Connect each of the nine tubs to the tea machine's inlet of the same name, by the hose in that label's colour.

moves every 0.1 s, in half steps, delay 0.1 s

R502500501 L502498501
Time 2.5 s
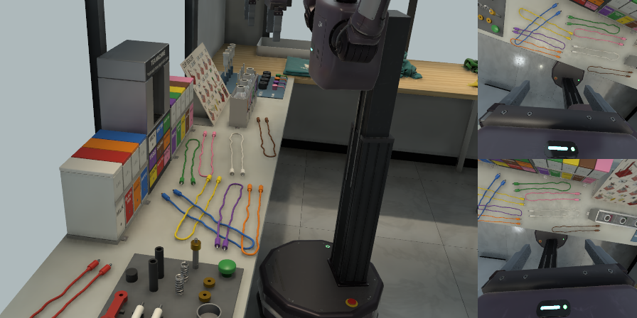C526 R514583702500600500490500600110e557517765 L530577622500600500490500600110e596516583

L503498499
L500500496
L496500488502502504500
R504498500 L491500480503504507500
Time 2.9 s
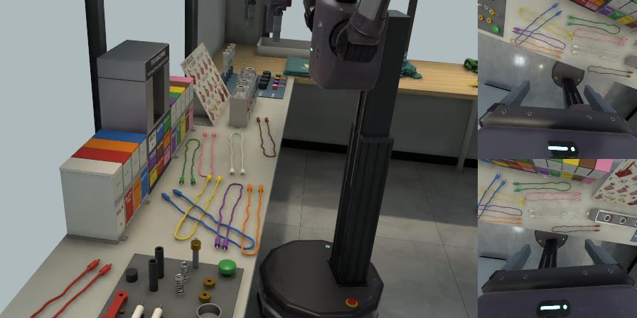C526 R514584702500600500490500600110e557517765 L530577621500600501490499600110e596516583

L488502469505504508500e515508488
L485504463505506508500e520510487
L482506456505506510500e520516482
L482508449507508511500e522520476
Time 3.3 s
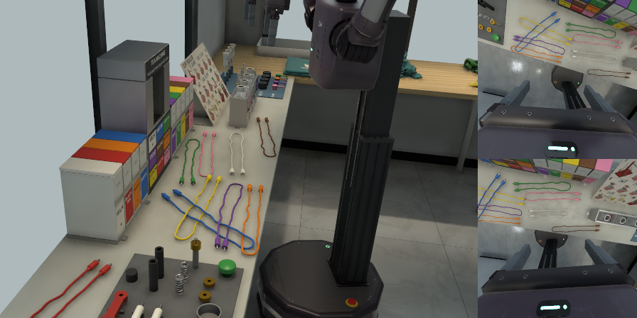C526 R514583702500600500490500600110e557517765 L526578614494600504495495600110e600518579

L481512444508510514500e524524473
L479516438508510514500e525528471
L481522436508512517500e526532469
L479528435508514517500e527536467
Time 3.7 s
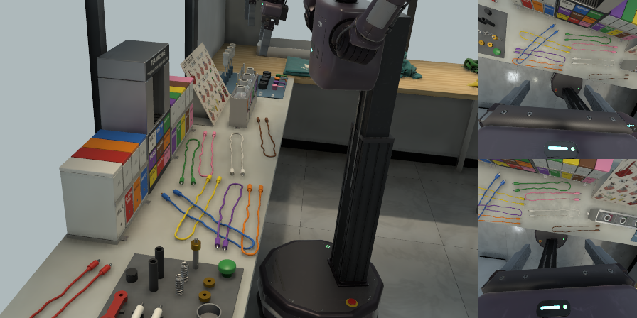C526 R514583702500600500490500600110e557517765 L521582601485598512503488599110e605524573

L479536438507514519500e524540465
L480544441507514519500e524546465
L481552446509516520500e521550466
L482558453506518520500e518552467
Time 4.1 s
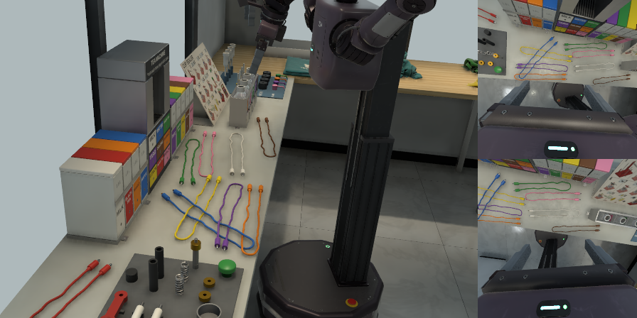C526 R514583702500600500490500600110e557517765 L516591587473594521516483597110e611533566

L481562462506518520500e514554466
L482568472506518520500
L480572483504518521500
L481576493502520520500e499556471
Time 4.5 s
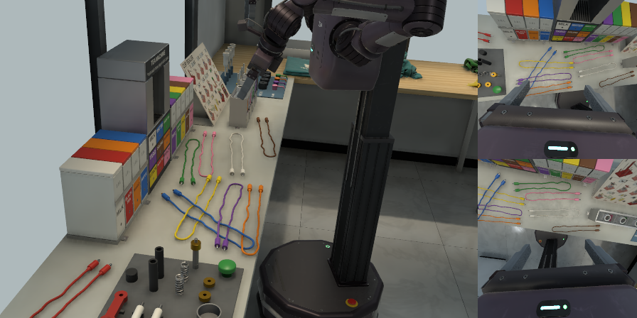C526 R514583701500600500490500600110e557518765 L512606579463587531533481593110e615545558

L482576503503520518500e493556472
L481574512501518517500e489554477
L481572519499518516500e485552479
L483566527499518516500e483548482
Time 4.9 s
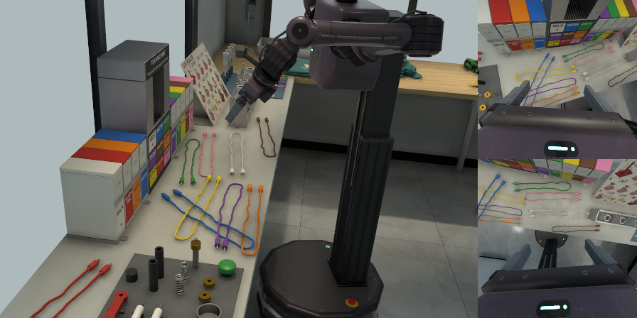C526 R514583701500600500490500600110e557517766 L507623580456581538549486586110e614557553

L486562531498516515500e483544485
L489558533497516512500e481542486
L491552534497516512500e481536488
L492544532498514511500e483532490
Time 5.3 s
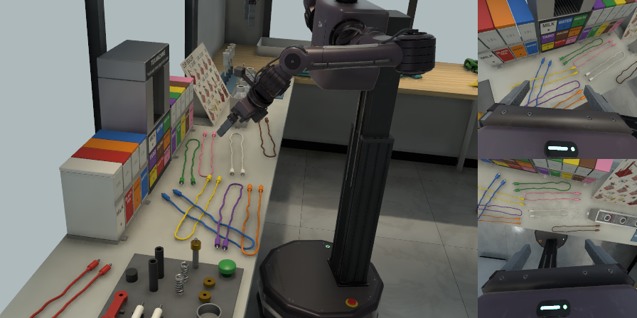C526 R514583702500600500490500600110e557518765 L503636586453577544561492579110e611567549

L496538530498512508500e481524493
L497532528498510508500e485520493
L499526525497508505500e484518495
L498516518497506505500e488514497
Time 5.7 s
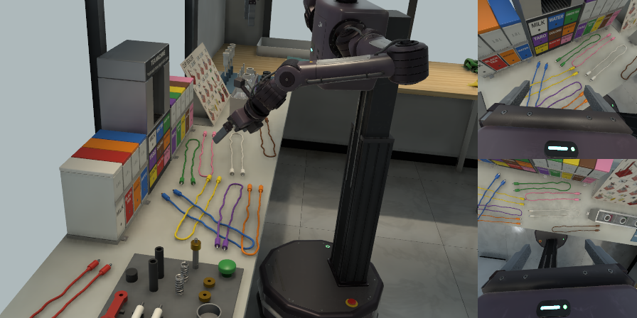C526 R514583702500600500490500600110e557518765 L501645592453575547568498573110e607572548

L502512513
L502504508499502502500
hold
hold
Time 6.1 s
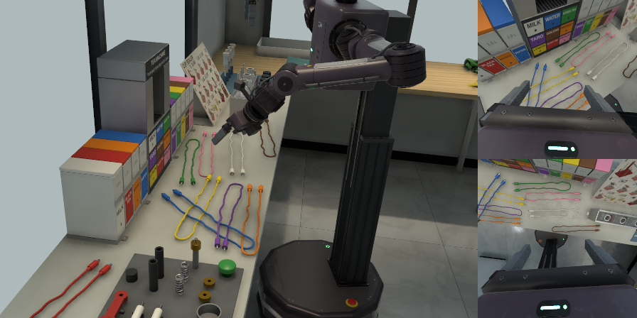C526 R514583702500600500490500600110e557518765 L501647594452574547570500571110e606574547

L502498501
hold
hold
L503496502
hold
hold
L502498504
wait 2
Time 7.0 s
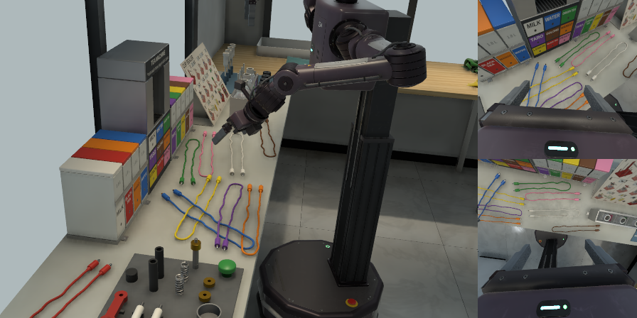C526 R514583702500600500490500600110e557518765 L501647594452574547570500571110e606574547

R502502501498498499500
R500504500497494498500
R498510496494490499500
R497514493492486498500e475516513
R496518491489480495500e467522515
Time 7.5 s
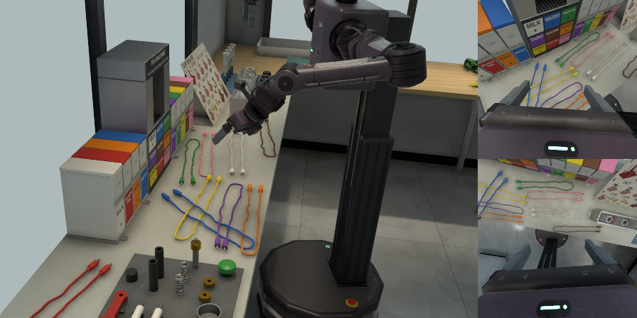C526 R514585701501600498486502599110e556519766 L501647594452574547570500571110e606574547

R495522490487478494500e465528518
R494526487484476495500e465536523
R493528484480472495500e463542526
R492530483476470497500e462548531
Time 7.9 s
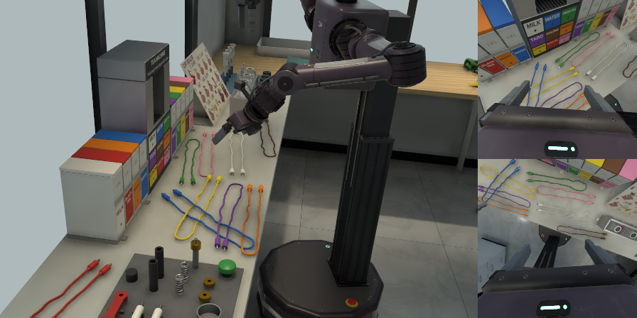C526 R512590698506599489471513595110e549525771 L501647594452574547570500571110e606574547

R490530482473470498500e463556534
R490532482471470498500e466562536
R487532483468472502500e472568537
R483534485465474504500e478574540
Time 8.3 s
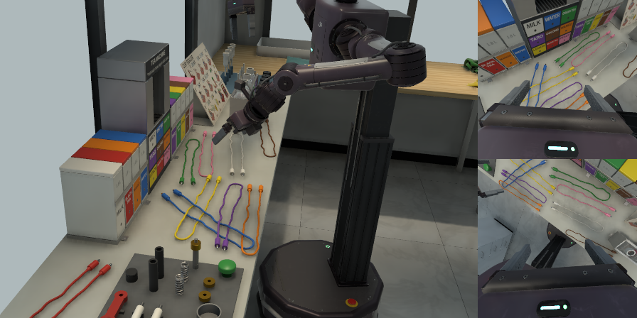C526 R510597693513595472450531581110e541537778 L501647595452574547570500571110e606574547

R481534488464476506500e485578540
R480534495464480508500e493578538
R478536501467486512500e504578540
R475536506467490515500e512578538
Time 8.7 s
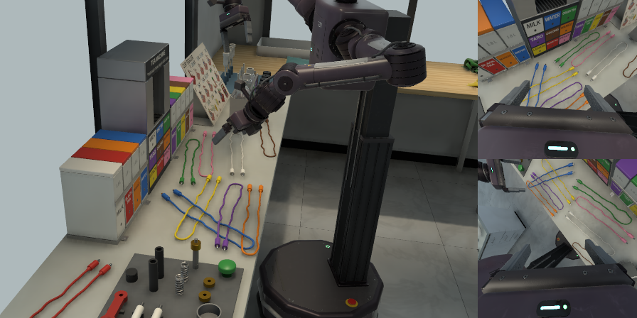C526 R505604690517585450435548560110e538554787 L501647595452574547570500571110e606574547

R471538513469492516500e520572536
R467540522472496518500e528568534
R467544531476502520500e540562534
R469546539481506523500e549554530
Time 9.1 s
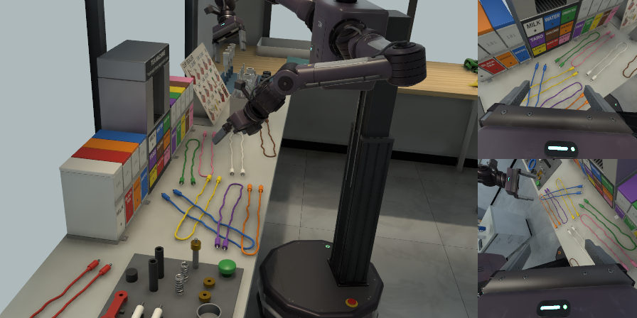C526 R498613692511573433426551544110e543570796 L501647595452574547570500571110e606574547

R471546548487508525500e552546530
R473550556493508524500e551532527
R477550561495510523500e556524523
R481550566501510522500e555518517
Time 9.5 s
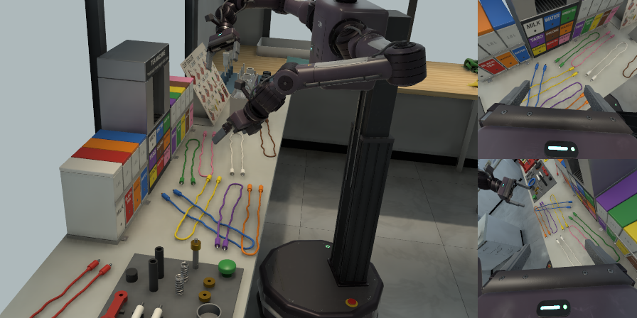C526 R491624703495566425420542542110e554580803 L501647595452574547570500571110e606574547

R486550569506510520500
R489546568511510521500
R493542569512508519500
R496538568513506517500
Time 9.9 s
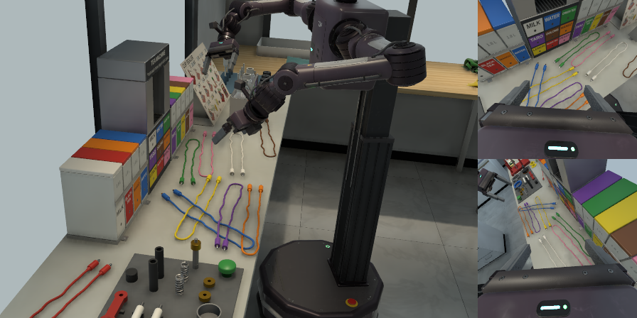C526 R487635717479567428417527550110e567581807 L501647595452574547570500571110e606574547

R500534566514506516500
R502530558516504512500e531484503
R503526551514504511500e526480500
R505522545514504508500e522480502
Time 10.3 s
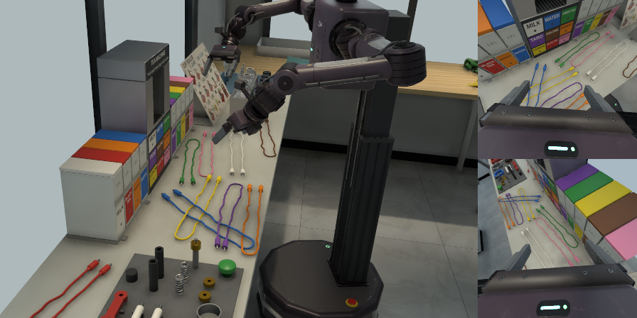C526 R486643731468570437417512555110e576579808 L501647595452574547570500571110e606574547

R506516536512502507500
R504508528510500506500
R505506519507500504500
R503504511
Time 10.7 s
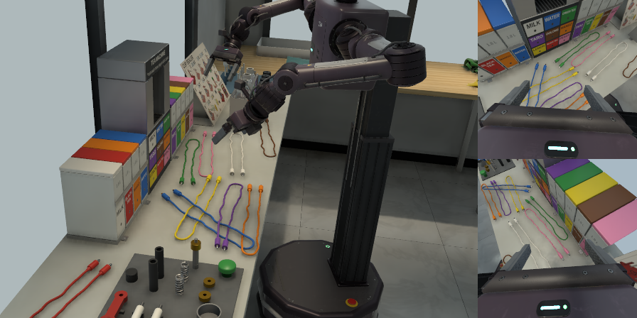C526 R487647740463574444418501557110e580575808 L501647595452574547570500571110e606574547

hold
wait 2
R503498499
hold
R506496499
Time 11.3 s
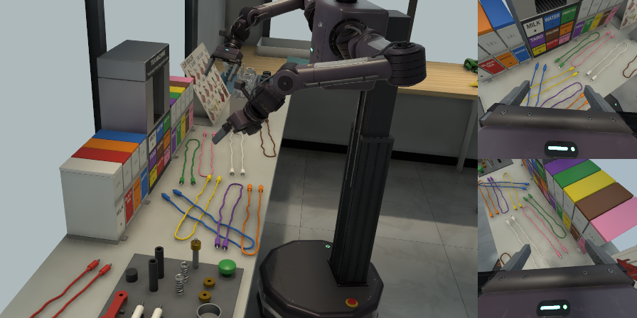C526 R487647741462574445418500557110e581575808 L501647595452574547570500571110e606574547

hold
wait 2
R502500501500500500460 L503498499500500500460
R502500501500500500460 L503498499500500500460
R504500500500500500460 L502500501500500500460
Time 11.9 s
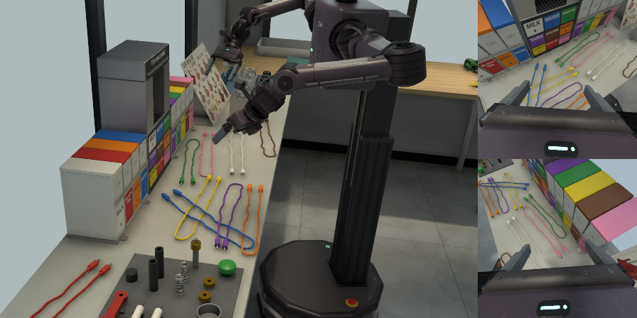C526 R487647741462574445418500557110e581575808 L501647595452575547570500571110e606574547

R503498499 L502500501
R502498501502500501460 L503498499500500500460
R502498501502500501460 L503498499500500500460
R503498499500500500460 L502498501500500500460
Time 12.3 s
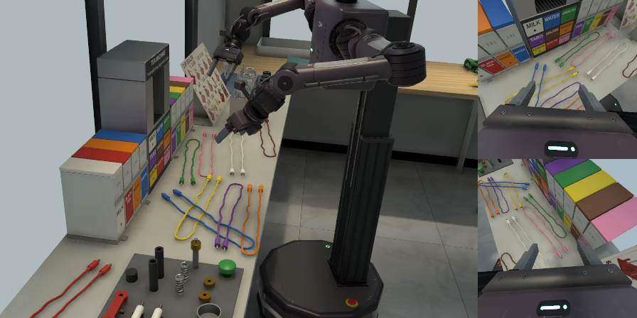C526 R487647741462574445418500557071e581574808 L501647595453575547570500571080e606574547

R502498501500500500467 L502500501500500500460
L503500499500500500473
hold
L502498501
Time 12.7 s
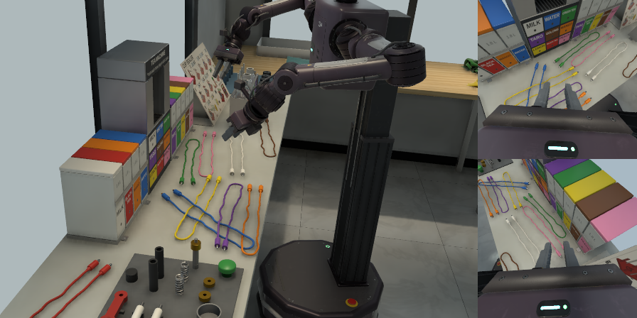C526 R487647741462575445418500557024e581574808 L501647595453575547570500571024e606574547

L502498501
R503500499
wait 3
B500501499
B499504497
B498509494
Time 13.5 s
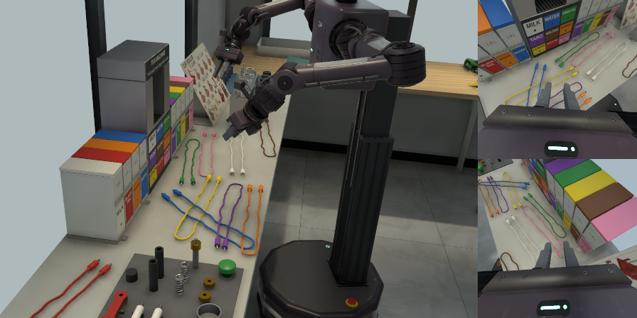C526 R487647741462575445418500557024e581574808 L501647595453575547570500571024e606574547

B496515491
B495519488
B494524486
B493528483
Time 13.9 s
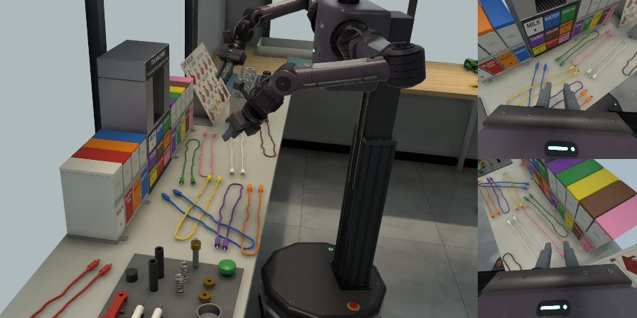C526 R491647739461574446419500559024e587574803 L501647592454575548572500569024e605574541

B492533479
B491537476
B491541474
B490544472
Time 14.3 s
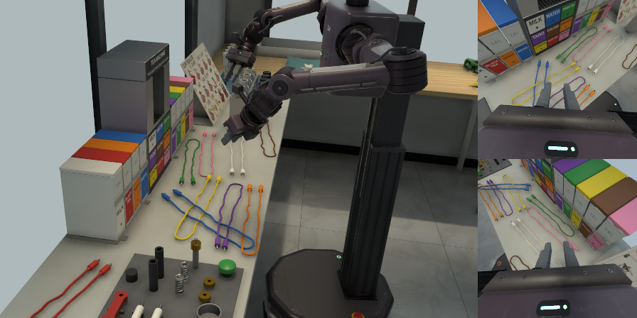C526 R500647732457574449423500564024e599574790 L500647585457575551576500565024e601574528

B489548470
B488552468
B488555466
B487557464
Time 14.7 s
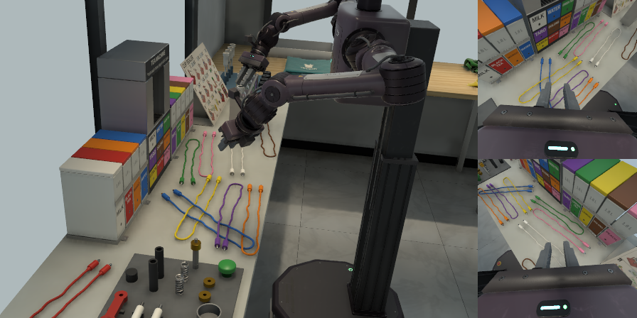C526 R511647721453574453429500570024e616574769 L499647574462575554582500558024e593574508

B487560462
R501498498 B486562460
B486564459
B485566459
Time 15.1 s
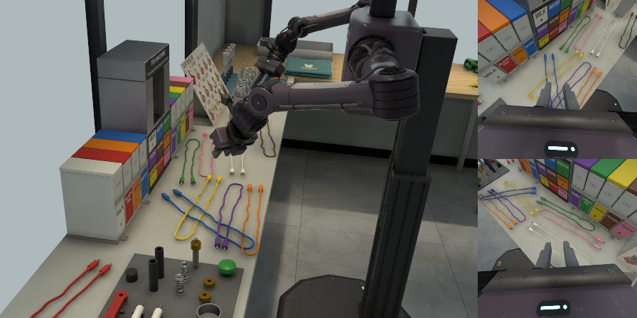C526 R525647706448574459438500578024e634575742 L495647562468575559588500548024e581574485

B485568458
L501500498502500501500 B485568457
B485568457
L501500498 B485569457
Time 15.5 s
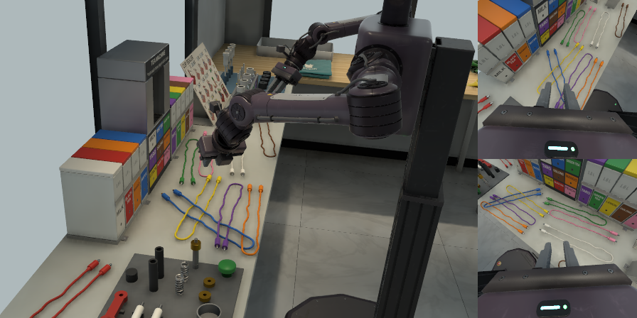C526 R538647686443574466449500586024e650575708 L489647547476574562593500536024e565574461

B485569457
B486568457
B486568457
B485567458
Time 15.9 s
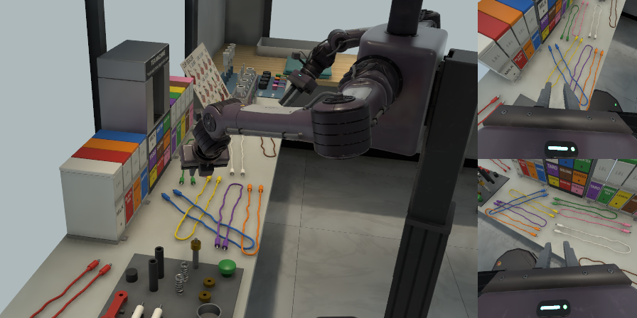C526 R548647665439574474460500592024e662575672 L482647534485574565597500523024e545574438

B485565459
B486563461
B487561462
B487558463
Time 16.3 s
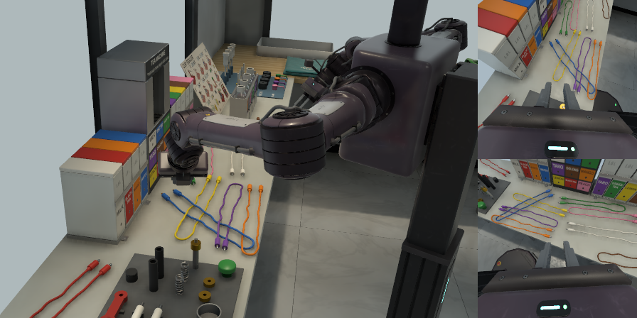C526 R555647644436575482472500596024e670575636 L473647522493574567599500511024e523574419

B488556464
B488553467
B488549469
B489545471
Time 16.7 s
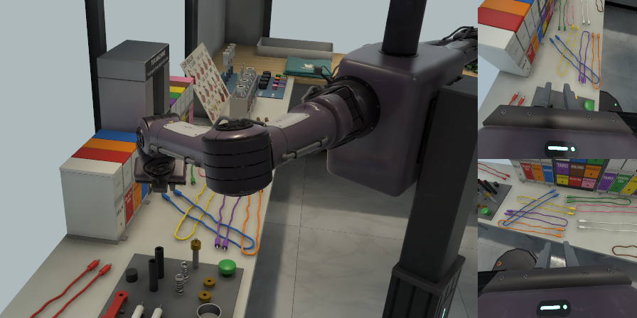C526 R558647626434575489483500599024e672575605 L463647513500574567600500500024e503574405

B490542473
B491539476
L502498501 B492534479
B493529481
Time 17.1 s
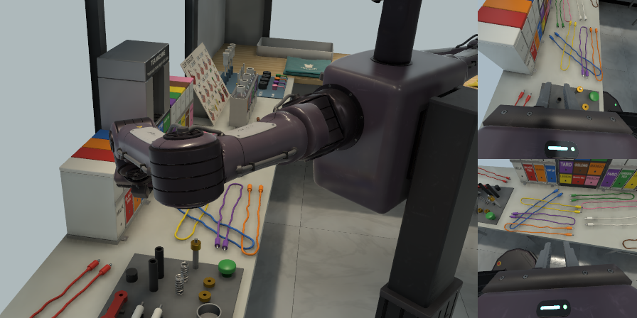C526 R560647611434575494491500600024e672575581 L456647507506574567600500491024e486574396

B494525484
B495521487
B496516490
B497511493
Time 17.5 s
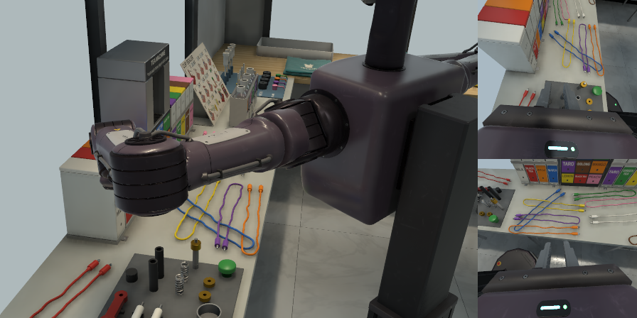C526 R561647602433575498496500600024e670575567 L451647504509574566599500486024e476574391

B499506496
hold
hold
hold
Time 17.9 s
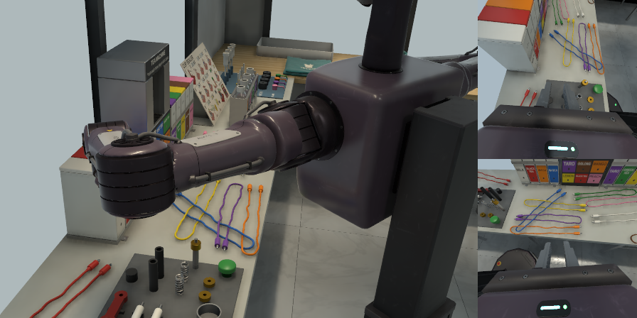C526 R561647600433575499498500600024e670575563 L450647503510574566599500485024e473574390

hold
hold
hold
hold
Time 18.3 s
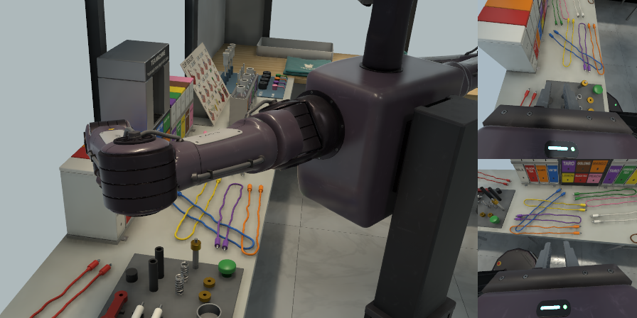C526 R561647600433575499498500600024e670574563 L450647503510574566599500485024e473574390

hold
hold
L492514502499502502500
L478532505497504501500
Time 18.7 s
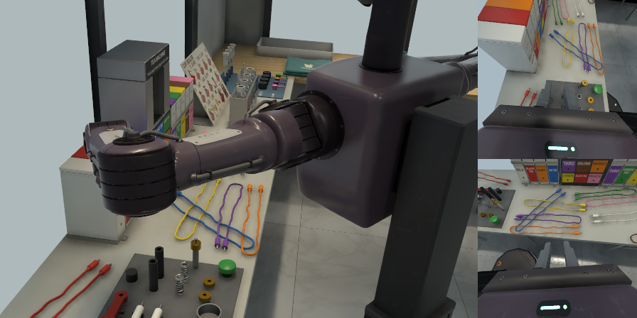C526 R561647600433575499498500600024e670574563 L450647503510574566599500485024e473574390

L458556511496506500500
L443574516493508500500
L437584518492508502500
L436584517491508504500
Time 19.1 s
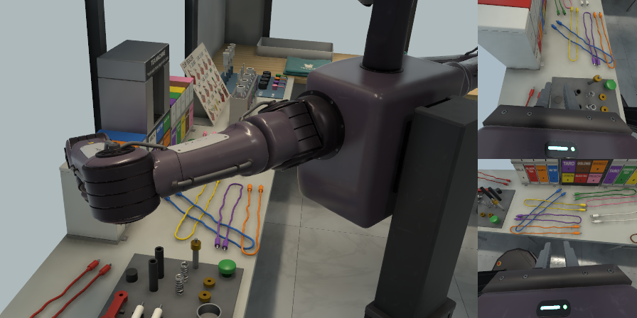C526 R561647600433575499498500600024e670575563 L440661506514577562598499479024e466582398

L439586514491510504500
L444586515493512503500
L453590511493516503500
L464590508495520504500
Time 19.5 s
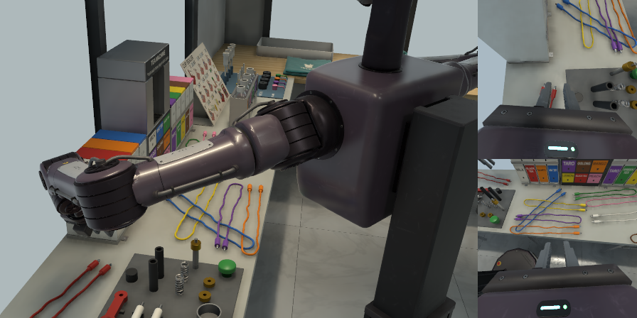C526 R561647600433575499498500600024e670574563 L426681510518581557596500470024e458595413

L481572505496518502500
L496548500499514502500
L502522497
L502504497500502500500
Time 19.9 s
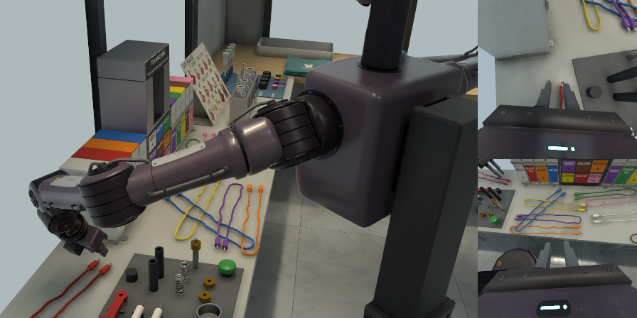C526 R561647600433575499498500600024e670574563 L423695511524582552591500458024e456603427

hold
L501498498
L501502498499500502540
L498506499499500502540
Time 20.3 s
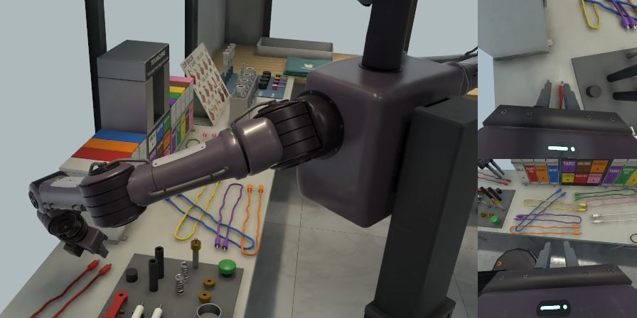C526 R561647600433575499498500600024e670574563 L423695511524582552591500458024e456604428

L498514499500500500540
L498526499502500501540
L498538499502500501526
L499540497500500500500
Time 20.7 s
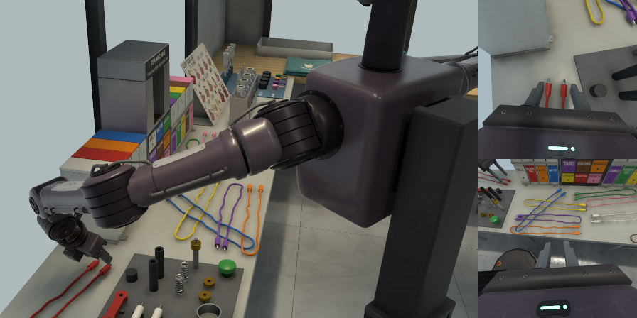C526 R561647600433575499498500600024e670574563 L422700511524582552591501458060e456605430

L501536498
L501526498
L503516499
L503508499
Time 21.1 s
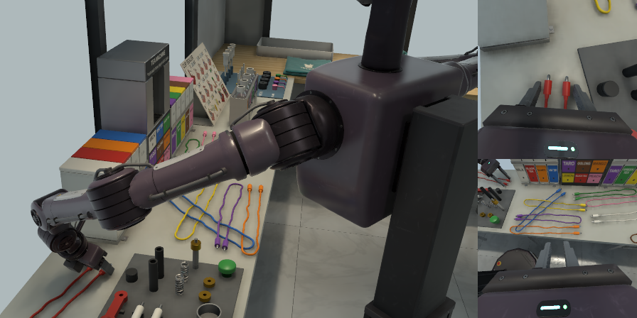C526 R561647600433575499498500600024e670574563 L422707511524582552591500458064e457609434

hold
hold
hold
L503504499499500502460
L503504499499500502460
